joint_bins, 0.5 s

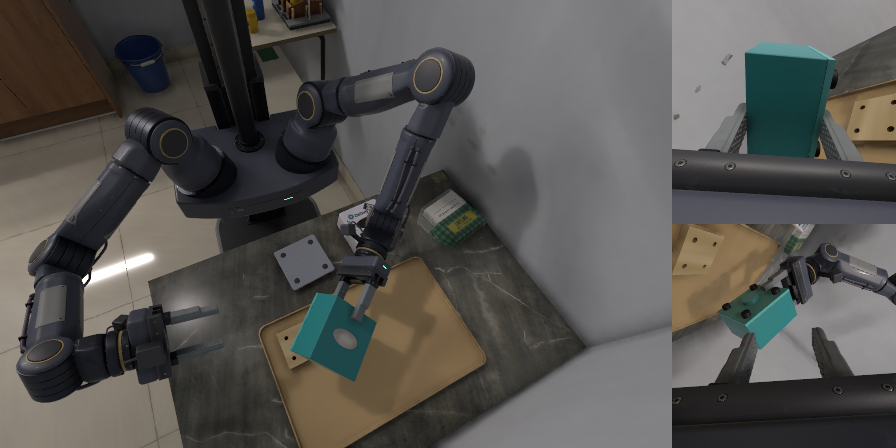R joints 53 91 109 78 -45 82 -16, 535 -157 217, -1 97 -24, -71 16 69, 55. L joints 18 45 11 115 -59 -53 130, 567 82 151, 72 -69 -9, -51 -43 -75, 67. Torso joints 435. Base. Camera 728 -28 818, -47 21 -86, 33 94 5

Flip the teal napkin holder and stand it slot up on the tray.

128 128 128 128 128 128 128 129 127 126 109 114 99 142 96 122 128 128 128 128
